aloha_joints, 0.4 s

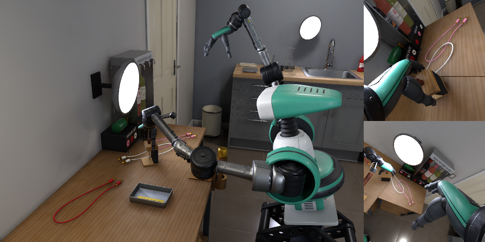R joints 168 30 -88 49 -83 114 -158, 470 -243 506, 0 0 -100, 100 0 0, 96, tips 15 -12 123, 21 106 124, 4 106 125, -13 107 122, -28 104 102. L joints 106 10 -62 47 82 -75 -18, 710 6 103, 0 0 -100, -61 79 0, 91, tips 15 6 124, 21 -100 126, 4 -101 125, -12 -101 122, -28 -100 104. Torso joints 130. Base. Camera 140 1144 720, 32 -87 -37, -94 -35 2
[1.853, 0.178, -1.083, 0.824, 1.427, -1.301, -0.321, 0.95, 0.015, 0.006, 0.124, 0.021, -0.100, 0.126, 0.004, -0.101, 0.125, -0.012, -0.101, 0.122, -0.028, -0.100, 0.104, 2.924, 0.518, -1.536, 0.860, -1.443, 1.994, -2.766, 1.00, 0.015, -0.012, 0.123, 0.021, 0.106, 0.124, 0.004, 0.106, 0.125, -0.013, 0.107, 0.122, -0.028, 0.104, 0.102, 0.130, 0.000, 0.000, 0.000]

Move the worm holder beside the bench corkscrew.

[1.842, 0.183, -1.083, 0.832, 1.424, -1.294, -0.320, 0.90, 0.015, 0.002, 0.124, 0.021, -0.097, 0.125, 0.004, -0.098, 0.125, -0.012, -0.098, 0.122, -0.028, -0.102, 0.103, 2.924, 0.518, -1.536, 0.860, -1.443, 1.994, -2.766, 1.00, 0.015, -0.012, 0.123, 0.021, 0.106, 0.124, 0.004, 0.106, 0.125, -0.013, 0.107, 0.122, -0.028, 0.104, 0.102, 0.131, 0.000, 0.000, 0.000]
